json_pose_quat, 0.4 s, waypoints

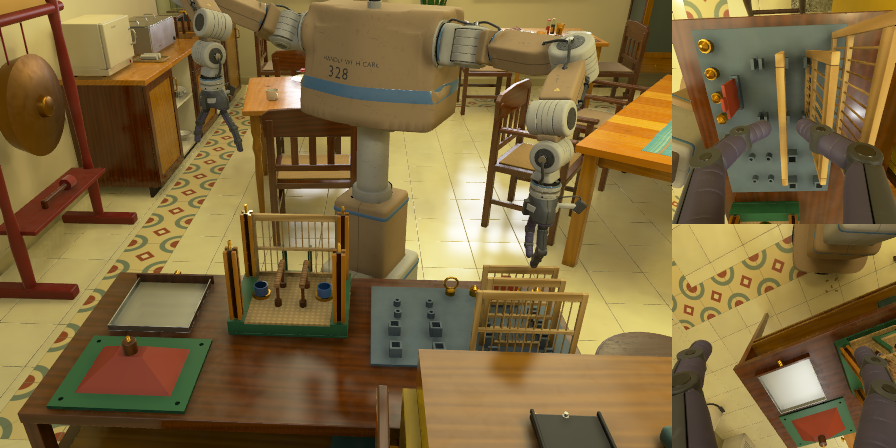R 345 -302 329, 0 -1 -100, 0 100 -1, 126, tips 0 -74 146, 0 74 147. L 346 555 215, 0 -1 -100, 89 45 -1, 22, tips 0 19 146, 0 -19 146. Base. Camera 1468 714 854, -77 -44 -47, -50 87 -1
{"right": {"position": [0.345, -0.302, 0.329], "rotation": [0.002, 0.000, -1.000, 0.003], "gripper": 0.126, "thumb": [0.000, -0.074, 0.146], "index": [0.000, 0.074, 0.147]}, "left": {"position": [0.346, 0.555, 0.215], "rotation": [0.002, 0.526, 0.851, -0.005], "gripper": 0.022, "thumb": [0.000, 0.019, 0.146], "index": [0.000, -0.019, 0.146]}, "base": [0.000, 0.000, 0.000]}

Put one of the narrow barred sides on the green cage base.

{"right": {"rotation": [0.000, 0.000, -1.000, -0.001]}, "left": {"position": [0.341, 0.567, 0.213], "rotation": [-0.001, 0.525, 0.851, -0.001]}, "base": [0.000, 0.000, 0.001]}
